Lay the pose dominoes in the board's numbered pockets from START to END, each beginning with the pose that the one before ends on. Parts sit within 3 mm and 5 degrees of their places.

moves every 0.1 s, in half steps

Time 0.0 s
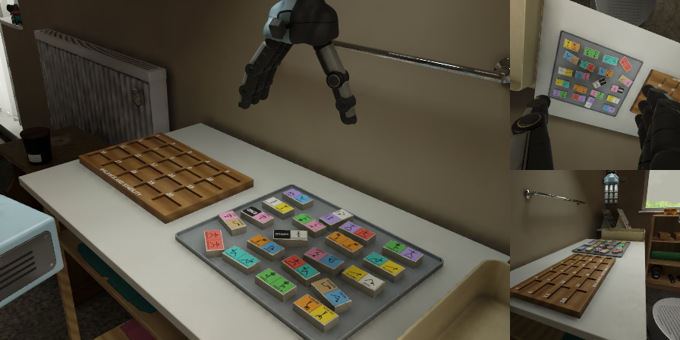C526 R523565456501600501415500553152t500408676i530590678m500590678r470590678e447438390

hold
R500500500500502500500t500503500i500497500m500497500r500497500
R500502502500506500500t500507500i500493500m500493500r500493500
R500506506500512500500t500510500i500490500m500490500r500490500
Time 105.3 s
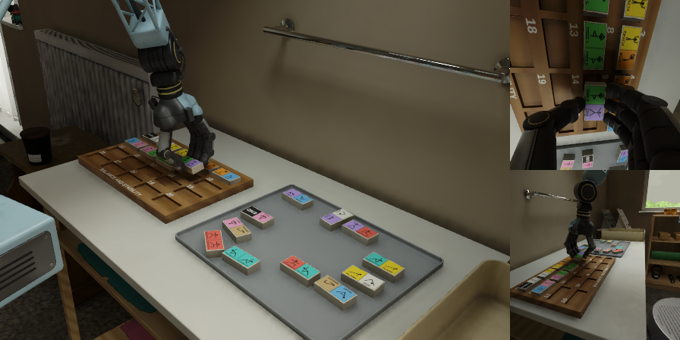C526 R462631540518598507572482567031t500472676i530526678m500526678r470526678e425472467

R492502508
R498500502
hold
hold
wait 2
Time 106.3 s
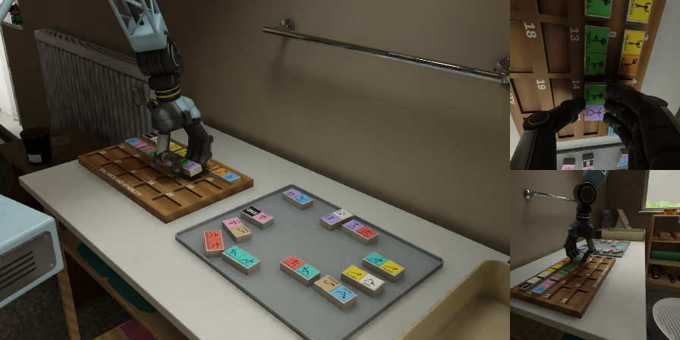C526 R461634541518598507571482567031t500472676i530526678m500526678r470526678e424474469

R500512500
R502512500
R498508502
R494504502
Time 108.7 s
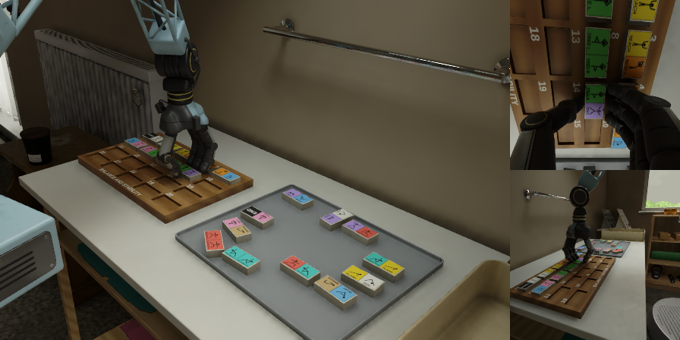C526 R461637541504600504573494568039t500468676i530530678m500530678r470530678e439478468

R500482500
R504474498
R512474493
R529478481
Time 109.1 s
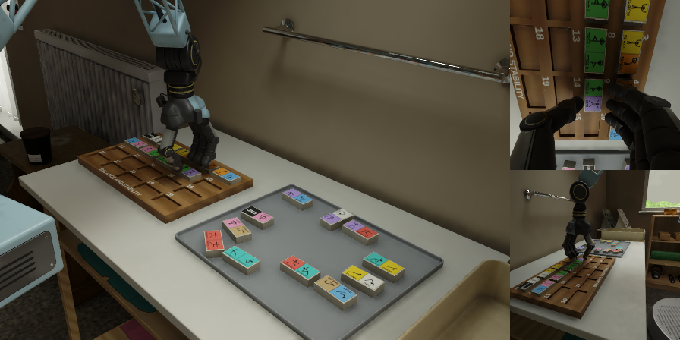C526 R463632540504600505573494568040t500468676i530530678m500530678r470531678e439475465

R554480465
R579486448498502500500
R597492439e560488459
R605494435500502500500
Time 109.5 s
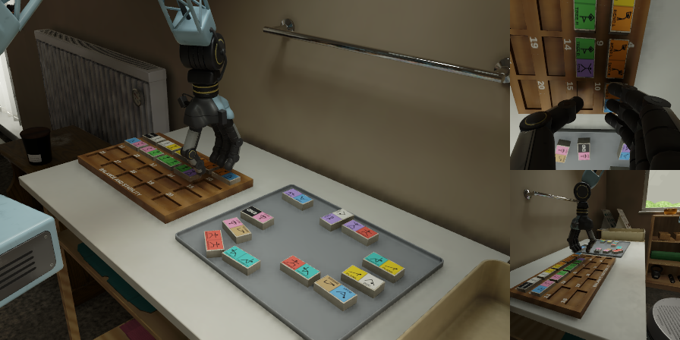C526 R481629529504600504574494567040t500467676i530530678m500530678r470531678e447472458

R607496431500504502500
R605500431
R605502433
R605500431500502500500
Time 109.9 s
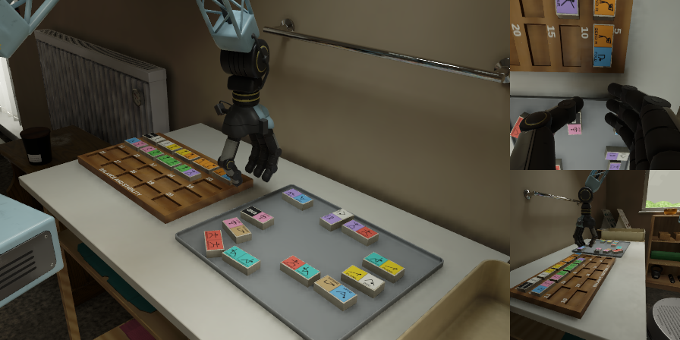C526 R503629514503600504575495566040t500467676i530530678m500530678r470531678e461472449

R605500431
R607500433498502500500
R607500433498504498500
R605502433
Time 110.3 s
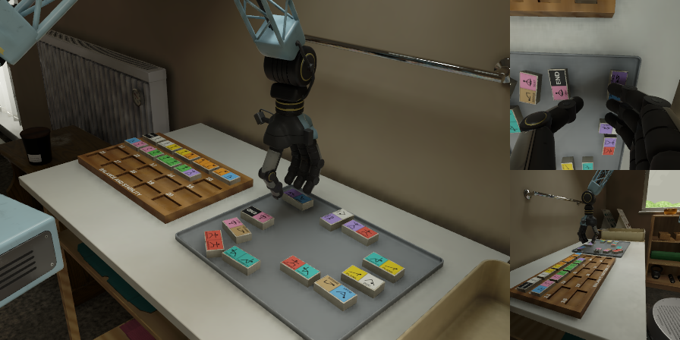C526 R526629499504600503576495564040t500467676i530530678m500530678r470531678e473473439

R605506431500502500500
R607512433500502500500e562528451
R607516433500502500500
R595518439500502500500
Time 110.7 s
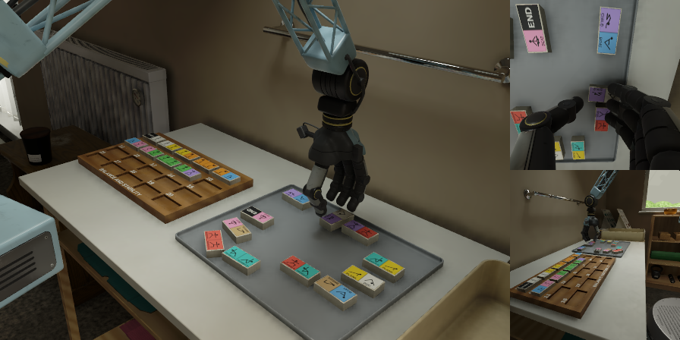C526 R549632484503600502577496563040t500467676i530530678m500530678r470531678e486479429

R583518448
R560516461
R539512474500502498500
R521510487
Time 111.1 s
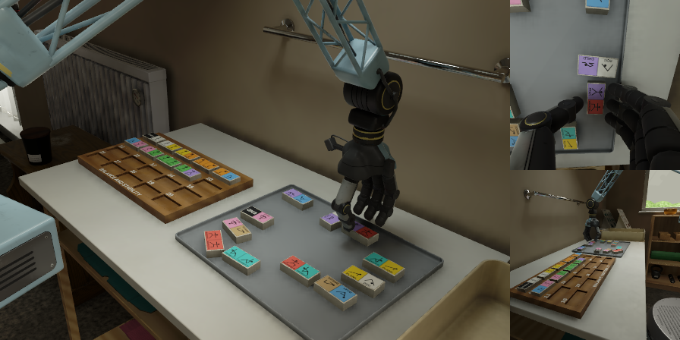C526 R561635477503600503578496563040t500467676i530530678m500530678r470531678e493485424

R508506496
hold
hold
hold
R500508500
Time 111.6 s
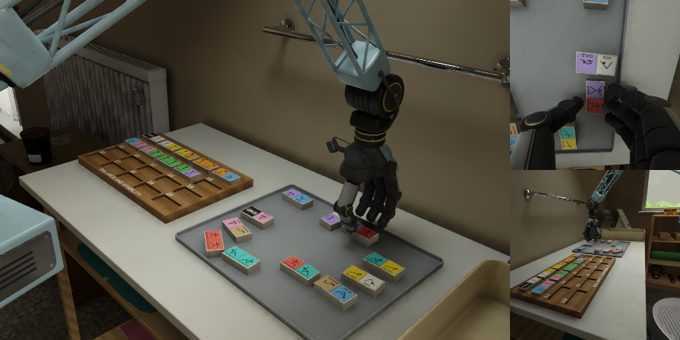C526 R562636477504600502578495562040t500467676i530530678m500530678r470531678e494486424

R500518500
R500524500
R500522500
R500514500
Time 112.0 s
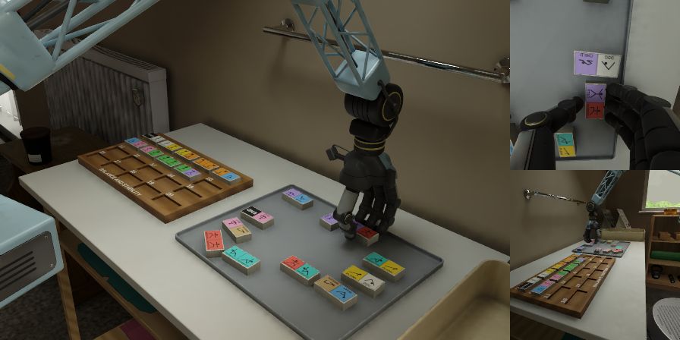C526 R562640477504600502578496562040t500467676i530530678m500530678r470531678e495488425

R500506500
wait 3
Rt500503500i500496500m500497500r500496500
Rt500505500i500494500m500495500r500494500
hold
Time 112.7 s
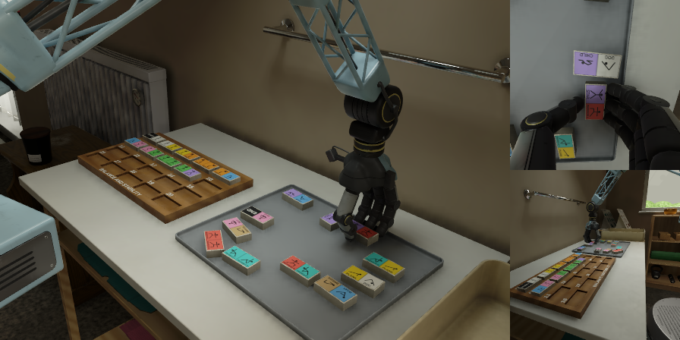C526 R562641477504600502578495562036t500469676i530528678m500528678r470528678e496489425

Rt500501500i500499500m500501500r500499500
Rt500507498i500497498m500498499r500497498
Rt500514495i500493497m500494498r500493497
R500490500t500518494i500491497m500491498r500491497
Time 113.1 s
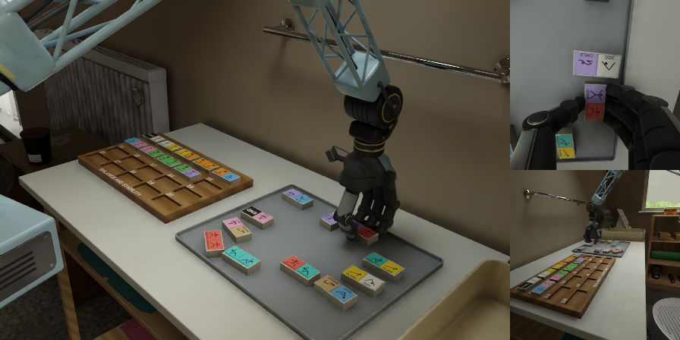C526 R562641477504600502578496562032t500472675i530526678m500526677r470526678e496489425

R500472500t500517494i500491498m500492498r500491498
R496458502t500517494i500490497m500491498r500490497
R488458503t500517494r500489497
R471464515500498498500
